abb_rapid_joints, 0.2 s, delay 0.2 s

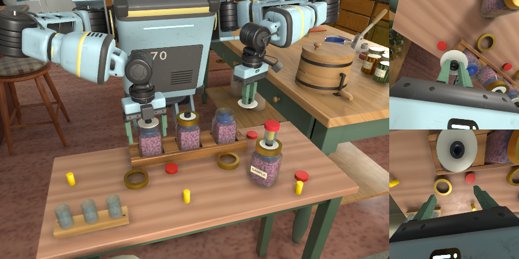R joints 126 35 -110 115 -85 74 71, 432 -133 143, 0 1 -100, -11 99 1, 89. L joints 131 55 -108 134 95 -80 101, 356 217 176, 1 0 -100, 39 -92 0, 19. Torso joints 440. Base. Camera 1166 -198 627, -81 23 -54, 27 96 0
T_ROB_R: MoveAbsJ [125.6,34.7,-109.6,114.6,-85.2,74.2,71.1], vmax, fine, tool0;
T_ROB_R: g_MoveTo 89.1;
T_ROB_L: MoveAbsJ [130.6,54.8,-108.2,134.4,94.6,-80.3,100.9], vmax, fine, tool0;
T_ROB_L: g_MoveTo 19.3;
Set_torso [440.2];
Set_base [0.0,0.0,0.0];

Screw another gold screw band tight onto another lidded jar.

T_ROB_R: MoveAbsJ [119.1,37.8,-116.2,108.8,-92.1,66.9,43.9], vmax, fine, tool0;
T_ROB_L: MoveAbsJ [130.9,41.1,-105.1,132.1,98.3,-78.5,111.6], vmax, fine, tool0;
T_ROB_L: g_MoveTo 9.5;
Set_torso [442.3];
